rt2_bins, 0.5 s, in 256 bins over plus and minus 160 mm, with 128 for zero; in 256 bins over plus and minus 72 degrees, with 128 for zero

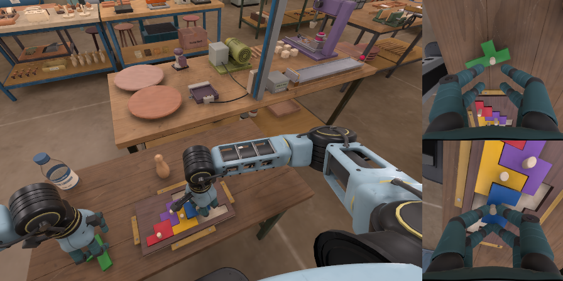R 349 -87 42, 0 0 -100, 93 36 0, 6, tips 18 -10 130, 19 12 130, -19 5 128, -19 -6 128. L 351 208 64, 0 0 -100, 100 1 0, 26, tips 19 21 131, 19 -21 131, -19 -22 131, -19 21 131. Base. Camera 126 -28 605, 61 -24 -75, -37 -93 0

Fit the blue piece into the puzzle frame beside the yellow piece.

0 128 128 122 128 128 128 255 128 128 128 128 128 128 128 128 128 128 128 128 128 128 128 128 128 128 194 128 128 128 128 128 128 128 128 128 128 128 128 128 128 128
